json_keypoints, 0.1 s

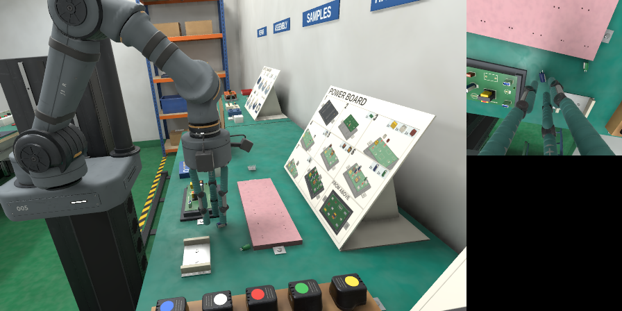R 225 428 38, 0 0 -100, 58 82 0, 27. Base. Camera 775 440 396, -93 7 -36, 10 99 -7
{"arm": {"points": [225.7, 427.6, 157.6, 211.7, 408.7, 37.6, 239.0, 447.3, 37.7]}, "base": [0.0, 0.0, 0.000]}

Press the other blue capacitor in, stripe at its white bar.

{"arm": {"points": [225.4, 426.6, 157.6, 210.9, 408.1, 37.6, 239.2, 446.0, 37.7]}, "base": [-0.1, 0.0, 0.000]}
